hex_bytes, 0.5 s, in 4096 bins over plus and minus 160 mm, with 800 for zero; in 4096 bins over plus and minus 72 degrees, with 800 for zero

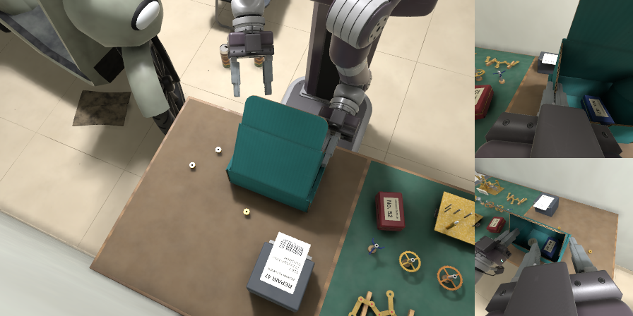R -30 691 482, 1 56 -83, -98 -16 -12, 59. L 125 816 363, -43 16 -89, -90 2 44, 6. Base. Camera 926, -8 91 42, 100 9 0

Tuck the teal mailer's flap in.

B91842802A6F6C960D411800800800800800800FFF800800800
